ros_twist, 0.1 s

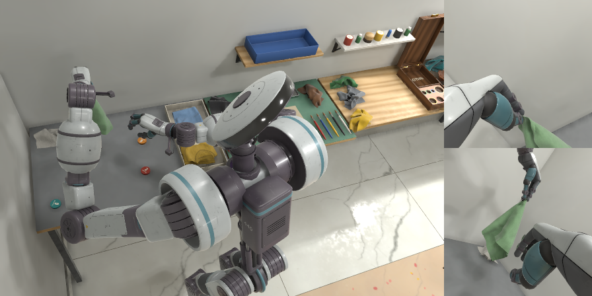R 657 66 210, 57 32 -76, 66 36 66, 30, tips 21 33 153, 30 83 154, 6 83 154. L 761 216 442, 40 -10 -91, -89 21 -41, 0, tips 20 -49 153, 30 -64 155, 4 -58 153. Base. Camera -381 511 1531, 45 -42 -78, -58 -81 10

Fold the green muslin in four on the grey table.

right_twist: {linear: {x: -0.027, y: 0.010, z: 0.062}, angular: {x: 0.14, y: -0.44, z: -0.13}}
right_gripper: {position: 0.030}
right_thumb: {thumb_x: 0.000, thumb_y: 0.000, thumb_z: 0.000}
right_index: {index_x: 0.000, index_y: 0.000, index_z: 0.000}
right_middle: {middle_x: 0.000, middle_y: 0.000, middle_z: 0.000}
left_twist: {linear: {x: -0.006, y: -0.020, z: 0.087}, angular: {x: 0.03, y: -0.11, z: 0.01}}
left_gripper: {position: 0.000}
left_thumb: {thumb_x: 0.000, thumb_y: 0.000, thumb_z: 0.000}
left_index: {index_x: 0.000, index_y: 0.000, index_z: 0.000}
left_middle: {middle_x: 0.000, middle_y: 0.000, middle_z: 0.000}
cmd_vel: {linear: {x: 0.000, y: 0.000}, angular: {z: 0.00}}
